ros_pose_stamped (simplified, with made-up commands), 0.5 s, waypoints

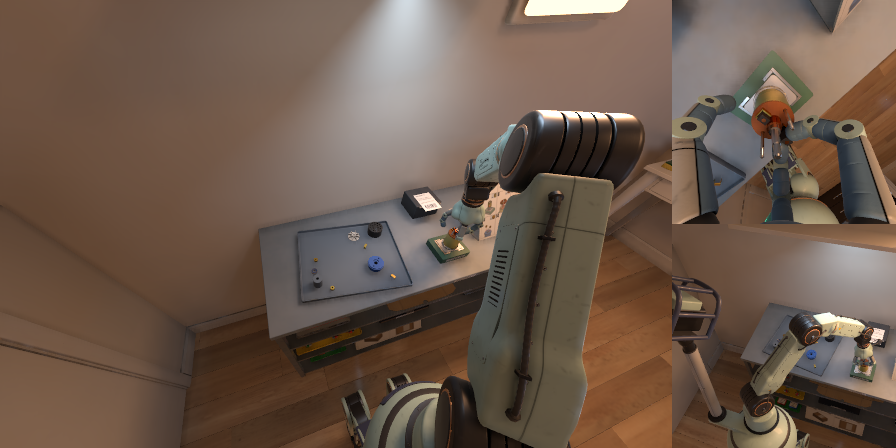R 392 -373 910, -10 -12 -99, -96 -24 12, 43, tips 0 -67 145, 11 5 131, -10 1 130. Base. Camera 48 187 1515, 64 -20 -74, -30 -95 0
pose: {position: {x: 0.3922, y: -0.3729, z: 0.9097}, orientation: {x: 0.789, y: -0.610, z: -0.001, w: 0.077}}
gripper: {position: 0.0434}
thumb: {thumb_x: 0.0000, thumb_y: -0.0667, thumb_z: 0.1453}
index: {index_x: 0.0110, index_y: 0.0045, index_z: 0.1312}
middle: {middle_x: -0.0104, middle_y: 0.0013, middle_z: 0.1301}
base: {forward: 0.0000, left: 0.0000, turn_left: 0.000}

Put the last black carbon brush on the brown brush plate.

pose: {position: {x: 0.3954, y: -0.3729, z: 0.9056}, orientation: {x: 0.789, y: -0.610, z: 0.003, w: 0.076}}
gripper: {position: 0.0282}
thumb: {thumb_x: 0.0000, thumb_y: -0.0666, thumb_z: 0.1454}
index: {index_x: 0.0051, index_y: 0.0028, index_z: 0.1273}
middle: {middle_x: -0.0041, middle_y: 0.0022, middle_z: 0.1271}
base: {forward: -0.0002, left: 0.0000, turn_left: 0.000}
